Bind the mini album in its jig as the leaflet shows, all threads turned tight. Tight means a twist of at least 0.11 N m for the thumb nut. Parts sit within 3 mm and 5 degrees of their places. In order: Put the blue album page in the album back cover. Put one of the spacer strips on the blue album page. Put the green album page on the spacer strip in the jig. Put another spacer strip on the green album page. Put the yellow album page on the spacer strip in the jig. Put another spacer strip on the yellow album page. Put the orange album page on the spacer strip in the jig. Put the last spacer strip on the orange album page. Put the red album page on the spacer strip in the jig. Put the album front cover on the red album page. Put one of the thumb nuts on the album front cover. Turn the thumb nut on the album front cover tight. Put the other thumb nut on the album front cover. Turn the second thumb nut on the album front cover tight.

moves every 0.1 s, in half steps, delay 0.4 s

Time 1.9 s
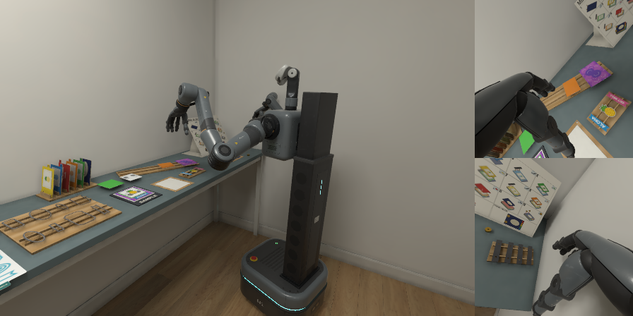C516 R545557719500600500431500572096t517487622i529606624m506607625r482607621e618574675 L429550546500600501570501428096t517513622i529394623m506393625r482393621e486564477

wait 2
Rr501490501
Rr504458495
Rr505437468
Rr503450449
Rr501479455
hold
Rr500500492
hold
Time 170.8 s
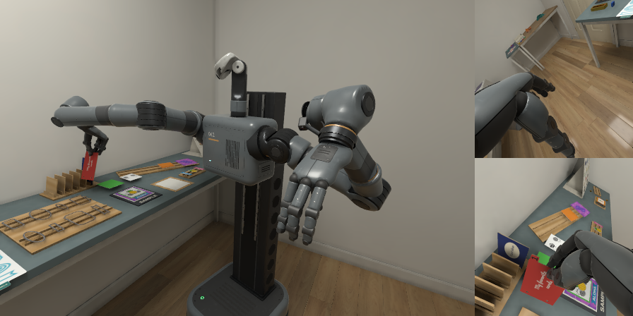C516 R345571503476596488547522586000t517541622i524552624m506552623r486542556e428519450 L533554345500600500566500575096t517513622i529394623m506393625r482393621e598567407

R518512558467496497500e455464550
R517510552471496498500i498480490m500484491r500501500
R515510544473496499500
R511508534477496499500
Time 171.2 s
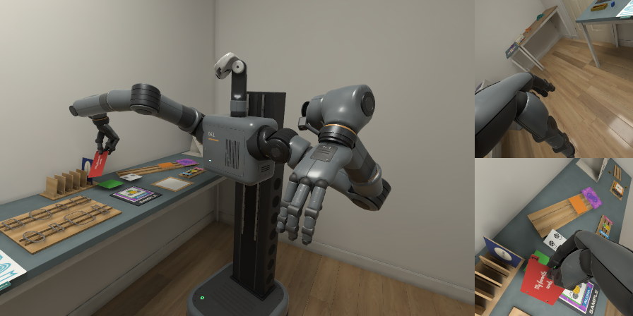C516 R349573514479590462544544578000t517541622i524552624m506552623r486542556e420507459 L533554345499600500566501575096t517513622i529394623m506393625r482393621e598567407

R510506527484498499500
R506504519490498500500
hold
hold
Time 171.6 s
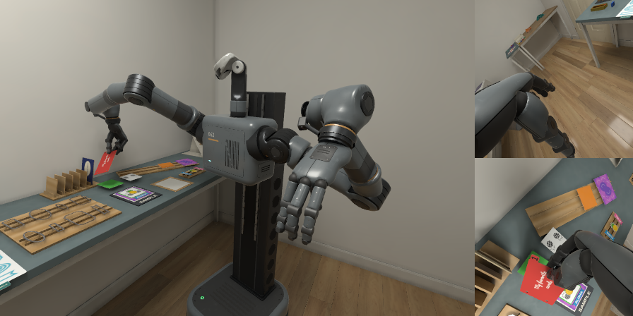C516 R353575523481580444543558569000t517541622i524552624m506552624r486543556e412501470 L533553345499600500566501575096t517513622i529394623m506393625r482393621e598567407

hold
hold
R500500502
B495500497
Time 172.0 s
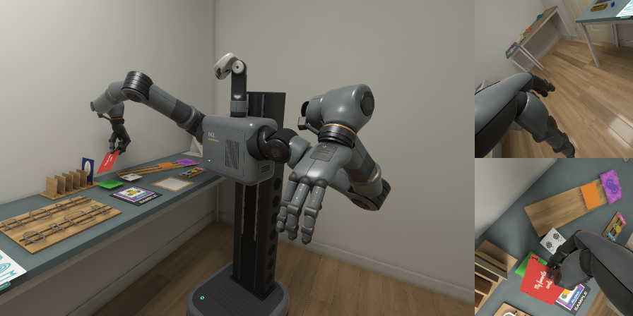C516 R353576526482578440542562567000t517541622i524552624m506552624r486543556e410499473 L533553345500600500566501575096t517513622i529394623m506393625r482393621e598567407

B487500491
B477500483
B468501475
L501496506 B459501468
R503500505 B452502464
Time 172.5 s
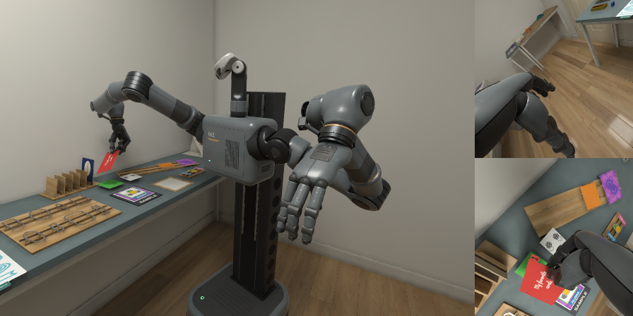C516 R354576526482578440542561567000t517541622i524552624m506552624r486543556e411499475 L533554346500600500567500575096t517513622i529394623m506393625r482393621e599567409

B445502461
R503498503 L502500501 B440503458
B436503455
B433503453
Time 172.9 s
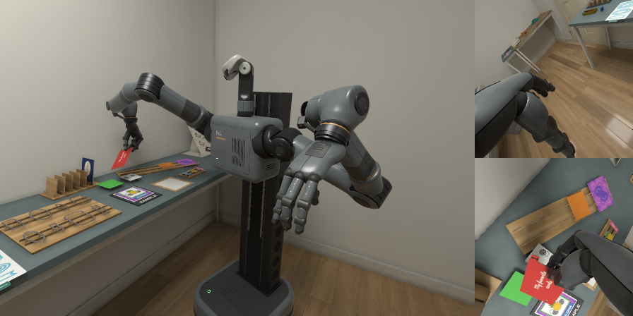C516 R367576549478578442547561564000t517541622i524552624m506552624r486543556e421499496 L532554356500600500572500570096t517513622i529394623m506393625r482393621e603567414

B430503453
B430504453
R502498499 B431504452
B434503456
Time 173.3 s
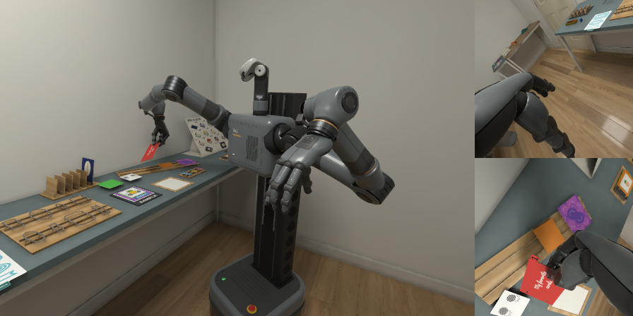C516 R390576581471578444554561558000t517541622i524552624m506552624r486543556e436499519 L532554370500600500579500561096t517513622i529394623m506393625r482393621e608567419

B437503460
B442503462
Rt507532482i498480489 B448502464
B455502471
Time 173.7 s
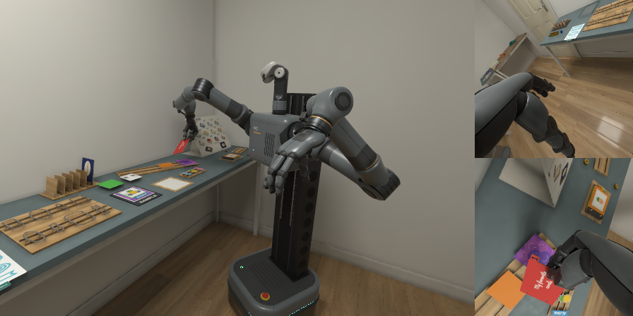C516 R426576620463578449562561549000t517541622i524552624m506552624r486543556e462499551 L535553390499600500588501548096t517513622i529394623m506393625r482393621e617567426

B463501476
L497502497 B471501481
R495502497 L497502497 B479501488
R496500495 B489501493
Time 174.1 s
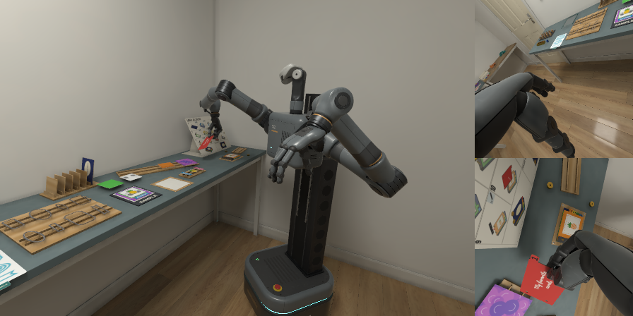C516 R464576649457578454568562540000t517540622i524552624m506552624r486543556e492499578 L542553407499600500593501537096t517513622i529394623m506393625r482393621e628567433

hold
R495502497
R496502498499500499500 L497502497
hold
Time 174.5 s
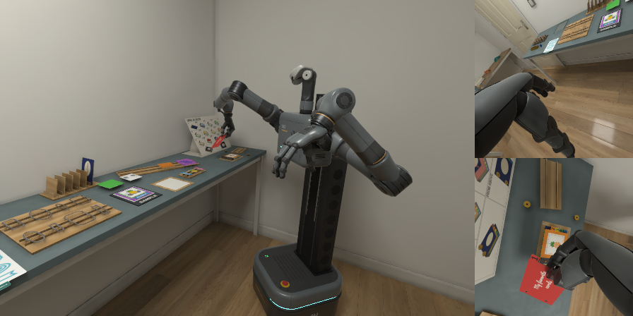C516 R480576659454578457570562537000t517540622i524552624m506551624r486543556e502499585 L545553413499600500595501532096t517513622i529394623m506393625r482393621e632567435

hold
hold
hold
hold
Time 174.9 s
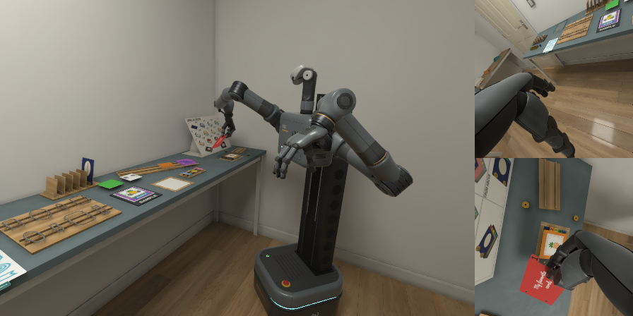C516 R479576658455578457570561537000t517540622i524552624m506551624r486543556e502499585 L545554413500600500595500532096t517513622i529394623m506393625r482393621e632567435

hold
hold
R522510504498498507500
R545520511495496515500
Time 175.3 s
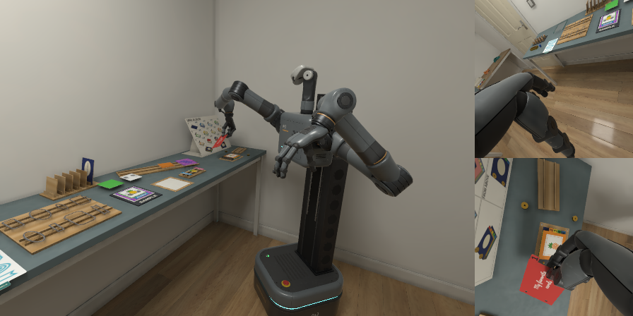C516 R479576659455578456570561536000t517540622i524552624m506551624r486543556e502499586 L545554413499600500595500531096t517513622i529394623m506393625r482393621e632567435

R563526516492494524500e514468546
R575530519491492526500e520462562
R583536518490492528500e524464578
R584538516491492529500e527470597
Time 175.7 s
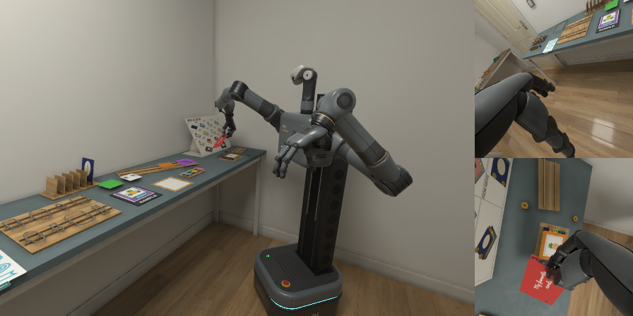C516 R483577659452576455568564536000t517540622i524552624m506551624r486543556e502498588 L545554413500600500595500531096t517513622i529394623m506393625r482393621e632567435

R584538519491490529500e532478608
R584538519491490529500e540490617
R580538518490492528500e543502614
R570534516490492525500e542512605
